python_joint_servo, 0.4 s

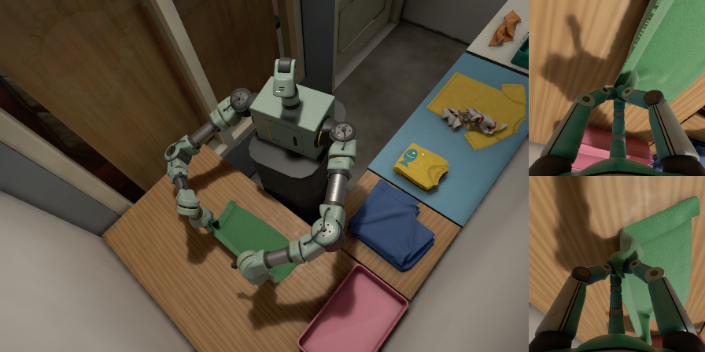R joints 67 35 -65 98 119 -129 -20, 515 -194 887, 0 0 -100, -53 85 0, 6, tips 0 -9 148, 8 9 147, -11 5 148. L joints 93 21 -107 73 -109 90 -112, 590 131 887, 0 -1 -100, -72 -70 1, 1, tips 0 7 145, 2 -4 145, -14 -4 146. Torso joints 360. Base. Camera 674 439 2204, -32 -35 -88, -50 85 -16
right.servo_j([1.170, 0.617, -1.138, 1.702, 2.070, -2.244, -0.343])
right.gripper.move(0.006)
right.move_thumb(0.000, -0.009, 0.148)
right.move_index(0.008, 0.009, 0.147)
right.move_middle(-0.011, 0.005, 0.148)
left.servo_j([1.618, 0.372, -1.861, 1.280, -1.909, 1.569, -1.946])
left.gripper.move(0.001)
left.move_thumb(0.000, 0.007, 0.145)
left.move_index(0.002, -0.004, 0.145)
left.move_middle(-0.014, -0.004, 0.146)
torso.move(0.360)
base.move(0.000, 0.000, 0.000)

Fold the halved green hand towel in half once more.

right.servo_j([1.090, 0.551, -1.088, 1.515, 1.897, -2.169, -0.402])
right.gripper.move(0.034)
right.move_thumb(0.000, 0.021, 0.127)
right.move_index(-0.022, -0.013, 0.119)
right.move_middle(0.024, -0.014, 0.117)
left.servo_j([1.523, 0.262, -1.866, 1.017, -1.890, 1.518, -2.068])
left.gripper.move(0.031)
left.move_thumb(0.000, -0.018, 0.128)
left.move_index(-0.026, 0.016, 0.116)
left.move_middle(0.020, 0.012, 0.120)
